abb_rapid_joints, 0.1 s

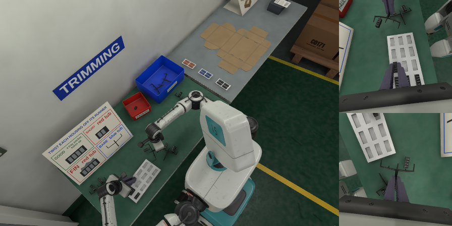R joints 80 4 -80 91 79 -99 18, 404 47 859, 0 0 -100, 91 -40 0, 6. L joints 102 77 -113 111 113 -63 118, 398 274 843, 3 -47 -88, -100 -6 0, 13. Torso joints 302. Base. Camera 22 319 2141, 33 -34 -88, -77 -63 -4
T_ROB_R: MoveAbsJ [79.6,4.4,-80.0,90.8,79.5,-99.3,18.4], vmax, fine, tool0;
T_ROB_R: g_MoveTo 5.7;
T_ROB_L: MoveAbsJ [101.6,77.3,-113.3,111.1,113.0,-62.6,118.5], vmax, fine, tool0;
T_ROB_L: g_MoveTo 12.8;
Set_torso [301.5];
Set_base [0.0,0.0,0.0];

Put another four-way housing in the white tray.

T_ROB_R: g_MoveTo 0.0;
T_ROB_L: MoveAbsJ [100.8,76.8,-113.5,110.7,112.8,-61.8,118.2], vmax, fine, tool0;
T_ROB_L: g_MoveTo 0.0;
